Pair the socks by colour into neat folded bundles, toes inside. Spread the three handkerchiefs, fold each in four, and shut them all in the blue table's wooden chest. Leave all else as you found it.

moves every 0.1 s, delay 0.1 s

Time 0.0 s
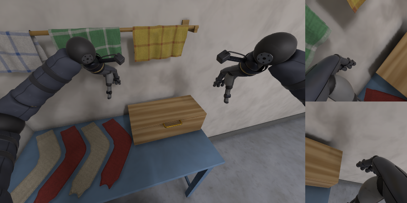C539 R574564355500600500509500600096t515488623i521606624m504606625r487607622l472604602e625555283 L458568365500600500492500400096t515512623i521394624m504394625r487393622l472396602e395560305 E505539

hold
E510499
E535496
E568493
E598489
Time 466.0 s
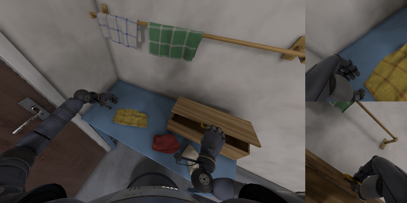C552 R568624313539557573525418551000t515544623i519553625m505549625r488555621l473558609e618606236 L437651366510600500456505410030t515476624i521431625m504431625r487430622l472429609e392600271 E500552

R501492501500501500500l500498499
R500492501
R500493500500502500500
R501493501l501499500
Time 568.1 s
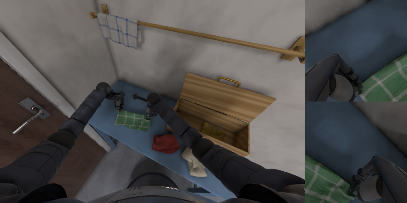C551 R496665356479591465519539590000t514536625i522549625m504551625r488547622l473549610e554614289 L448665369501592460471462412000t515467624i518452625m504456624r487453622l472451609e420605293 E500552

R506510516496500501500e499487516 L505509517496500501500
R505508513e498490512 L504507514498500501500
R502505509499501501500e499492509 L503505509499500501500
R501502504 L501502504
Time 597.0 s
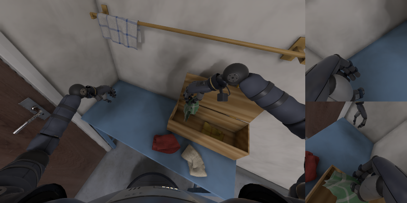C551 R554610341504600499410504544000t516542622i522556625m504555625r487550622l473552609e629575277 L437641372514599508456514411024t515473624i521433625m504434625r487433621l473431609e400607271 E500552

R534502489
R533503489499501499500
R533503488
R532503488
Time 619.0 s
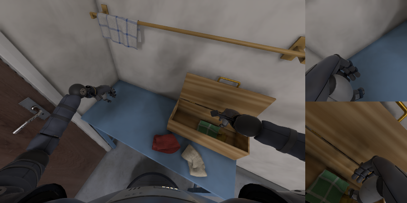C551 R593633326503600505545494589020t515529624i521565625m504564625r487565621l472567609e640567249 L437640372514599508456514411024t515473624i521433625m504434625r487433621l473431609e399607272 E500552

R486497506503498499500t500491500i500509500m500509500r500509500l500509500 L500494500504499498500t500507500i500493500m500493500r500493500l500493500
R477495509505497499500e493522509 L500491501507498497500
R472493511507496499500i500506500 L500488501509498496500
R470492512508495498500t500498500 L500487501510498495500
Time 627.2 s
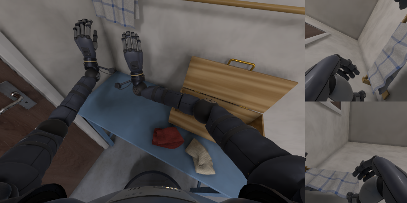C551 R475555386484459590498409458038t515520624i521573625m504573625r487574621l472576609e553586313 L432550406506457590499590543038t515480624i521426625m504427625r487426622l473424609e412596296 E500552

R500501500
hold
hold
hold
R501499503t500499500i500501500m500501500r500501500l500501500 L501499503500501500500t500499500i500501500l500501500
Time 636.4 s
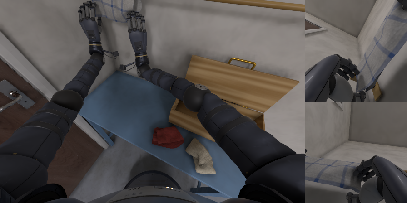C551 R480544406485456588495411454040t515519624i521575625m504574625r487575621l472576609e541573318 L435539425504456590502590544040t515481624i521426625m504426625r487425622l472423609e429577315 E500552

L502500502
R500500501 L501499502
hold
hold
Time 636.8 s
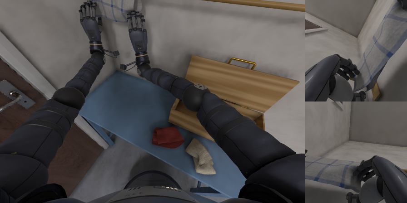C551 R480544407485455588495411454040t515519624i521575625m504574625r487575621l472576609e540572317 L435539425504456590502590544040t515481624i521426625m504426625r487425622l472423609e431575316 E500552

hold
hold
L500500500
hold
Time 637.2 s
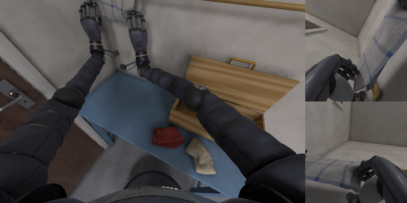C551 R480544407485455588495411454040t515519624i521575625m504574625r487575621l472576609e540572317 L435539425504456590502590544040t515481624i521426625m504426625r487425622l472423609e431575316 E500552

hold
R500501499t500496500i500504500m500504500r500504500l500504500 Lt500494500i500505500m500504500r500505500l500505500
R499502498
R498503497500500499500 Li500505500m500504500r500505500l500505500
R498504496500501498500 Lt500496500i500505500m500504500r500505500l500505500
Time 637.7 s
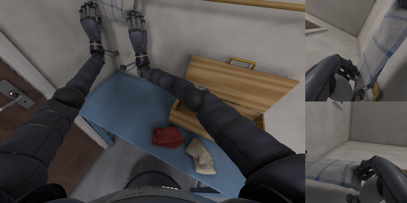C551 R479545406485456588495411454047t515516624i521578625m504578625r487578621l472580609e541573317 L435539425504456590502590544031t515476624i521431625m504429625r487430622l472428609e431575316 E500552

R499504495 Lt500496500i500505500m500504500r500505500l500505500
R498504495501501499500 Lt500496500i500505500m500504500r500505500l500505500
R498505496501501499500 Lt500495500i500505500m500504500r500505500l500506500
R498505496501501499500 Lt500495500i500505500m500504500r500505500l500506500
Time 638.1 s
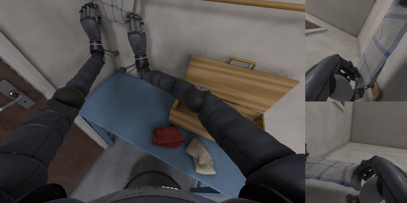C551 R479547404485455588492412454048t515516624i521578625m504578625r487579621l472580609e542574317 L435539425504456590502590544021t515471624i521437625m504434625r487436622l472434609e431575316 E500552

R498504495501502498500 Lt500496500i500505500m500504500r500506500l500506500
R498504495 Lt500495500i500505500m500504500r500506500l501506500
R498504496500502499500 Lt500495500i500505500m500504500r500506500l501506500
R498503496501502498500 Lt500495500i500505500m500504500r500506500l500506500
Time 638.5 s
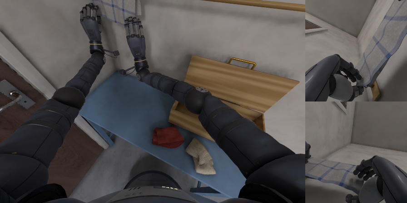C551 R478549402487455588489412453048t515516624i521578625m504578625r487579621l472580609e543576317 L435539425504456590502590544009t515465625i521443626m504439625r487444622l473442609e431575316 E500552

R498503495501502498500 Lt500495500i500505500m500505500r500506500l500506500
R499504495501502498500 Lt500495500i500506500m500505500r500506500l500506500
R499504495501502498500 Lt500495500i500506499m500505500r500506500l500505500
R498503495501503498500 Lt500494500i500506498m500505500
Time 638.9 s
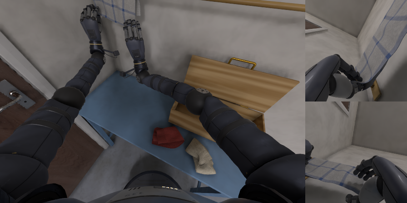C551 R477550400488454588484413452048t515516624i521578625m504578625r487579621l472580609e544577317 L435539425504456590502590544000t515461625i521448626m504445625r487451622l472449610e431575316 E500552

R498503496 Lt500493499m500505500
R498502497501501499500 Lt500493499m500505500
Lt501497499i499502500m500505500
Lt501491497i499505498m500501499
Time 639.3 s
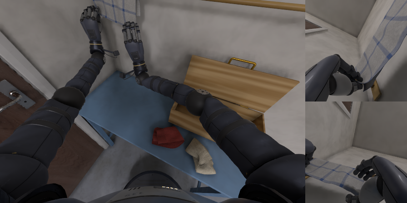C551 R476551399489453588482414452048t515516624i521578625m504578625r487579621l472580609e544577316 L435539425504456590502590544000t514460626i522448626m504450626r487453622l472451610e431575316 E500552

Lt502485495i499508497m500502498
Lt502480493i499510496m501503497
hold
hold
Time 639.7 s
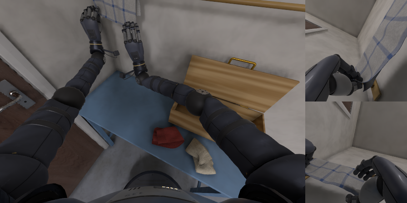C551 R476551399489453588482414452048t515516624i521578625m504578625r487579621l472580609e544577316 L435539425504456590502590544000t514458625i522448626m504449625r487453622l472451610e431575316 E500552

hold
hold
hold
hold
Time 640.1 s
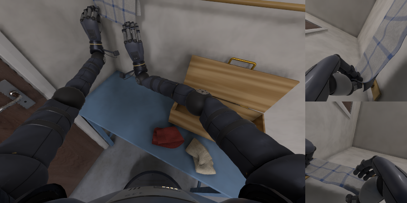C551 R476551399489453588482414452048t515516624i521578625m504578625r487579621l472580609e544577316 L435539425504456590502590544000t514458625i522447626m504449625r487453622l472451610e431575316 E500552

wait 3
Rt501508500i500507500m500506500r500506500l503498501
Rt501508501i500505500m501507501r501507500l501506499
Rt501508501i500507500m501507501r501507500l501506499
Rt501508500i500507500m500507501r500507500l501506499
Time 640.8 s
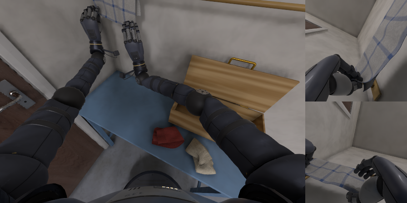C551 R476551399489453588482414452046t516523625i521584625m504585626r488585621l474584608e544577316 L435539425504456590502590544000t514458625i522447626m504449625r487453622l472451610e431575316 E500552

Rt501510499m500507500r500507500l500506499
Rt501509499i500507499m500507500r500507500l500506499
Rt501506499i500507499m500507500r500507499l499506498
Rm500507500r499507499l499505498
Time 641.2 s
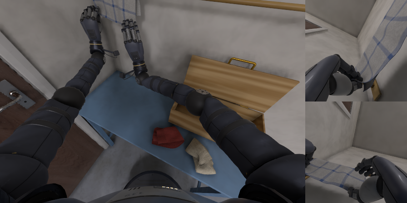C551 R476551399489453588482414452045t517533624i521593625m504594626r488594621l474592607e544577316 L435539425504456590502590544000t514458625i522447626m504449625r487453622l472451610e431575316 E500552

Rt500502500m500507500r499507499l499505498
Ri500502500m500507499r499507499l499505498
Rt500501500m500507499r500507499l499505498
Ri500502500m500507499r500506499l499505498
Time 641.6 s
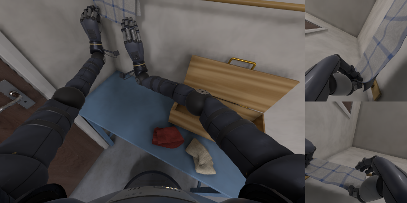C551 R476551399489453588482414452050t517535624i521597624m504603626r487603620l472598605e544577316 L435539425504456590502590544000t514458625i522447626m504449625r487453622l472451610e431575316 E500552

Rm500507499r500505499l499505498
R502501501500501500500i500502500m500507499r500504499l499505498
R503503504m500507498r500503499l499504498
R505504506500501500500i500502500m500506499r500503500l499504498
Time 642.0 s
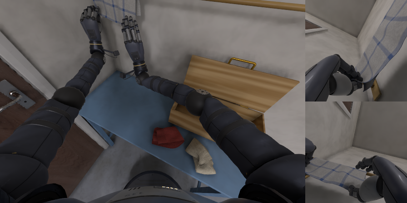C551 R477552400490453588482414452055t517535624i521599624m504612624r487609619l471604602e543578316 L435539425504456590502590544000t514458625i522447626m504449625r487453622l472451610e431575316 E500552

R506503508500501500500i500502500m500504499r500502500l499504498
R506502509m500503500r500502500l499503498
R506501509500501500500i500502500m500503500r500502500l499503498
R507500510i500502500r500502500
